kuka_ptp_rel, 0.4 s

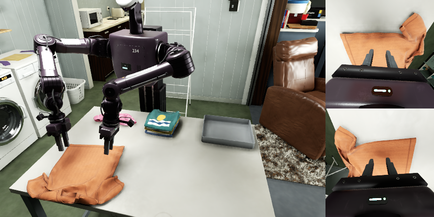R joints 105 33 -122 91 -50 7 44, 576 -136 881, 21 18 -96, -94 -25 -25, 36. L joints 102 26 -114 101 -61 -6 -94, 520 70 882, 26 -8 -96, 94 23 23, 36. Torso joints 704. Base. Camera 1092 572 1513, -80 -33 -51, -37 93 -1

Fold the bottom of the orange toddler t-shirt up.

R: PTP_REL {A1 0.25, A2 3.32, A3 -2.20, A4 4.56, A5 -2.93, A6 2.00, A7 -1.99}
L: PTP_REL {A1 -2.44, A2 0.81, A3 0.78, A4 5.30, A5 -1.74, A6 1.77, A7 4.91}
